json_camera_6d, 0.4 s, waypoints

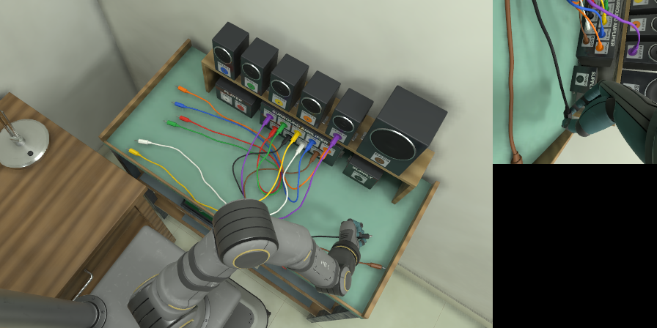R 288 179 1012, 68 20 70, -7 -94 34, 3, tips 12 27 104, 14 48 105, 6 38 54. Base. Camera 1062, 0 -38 -92
{"arm": {"position": [0.288, 0.179, 1.012], "rotation": [-0.727, 0.283, 0.625, -0.073, -0.938, 0.340], "gripper": 0.003, "thumb": [0.012, 0.027, 0.104], "index": [0.014, 0.048, 0.105], "middle": [0.006, 0.038, 0.054]}, "base": [0.000, 0.000, 0.000]}

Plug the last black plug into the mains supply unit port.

{"arm": {"position": [0.272, 0.143, 1.014], "rotation": [-0.672, 0.526, 0.521, -0.433, -0.850, 0.300], "gripper": 0.000, "thumb": [0.013, 0.033, 0.103], "index": [0.014, 0.043, 0.103], "middle": [0.006, 0.038, 0.055]}, "base": [0.000, 0.000, 0.000]}
